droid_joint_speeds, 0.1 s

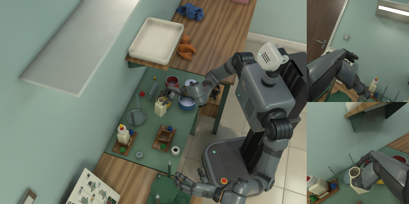R joints 14 28 -36 131 -22 -102 130, 538 -178 200, 73 24 -64, 26 -96 -7, 17, tips 16 23 123, 26 69 125, 6 45 63, -14 42 57. L joints 7 25 38 124 86 -72 30, 525 331 338, 32 -89 -31, -91 -20 -36, 96, tips 17 13 122, 29 -106 124, 6 -107 125, -18 -107 121. Torso joints 593. Base. Camera 733 793 1564, -9 -58 -81, -98 19 -3

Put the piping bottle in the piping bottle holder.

[0.31, -0.28, -0.36, -0.22, 0.06, 0.03, -0.06, 0.98, 0.000, 0.000, 0.000, 0.000, 0.000, 0.000, 0.000, 0.000, 0.000, 0.000, 0.000, 0.000, 0.01, 0.01, 0.00, -0.01, 0.00, 0.00, 0.01, 0.00, 0.000, 0.000, 0.000, 0.000, 0.000, 0.000, 0.000, 0.000, 0.000, 0.000, 0.000, 0.000, -0.004, 0.000, 0.000, 0.00]
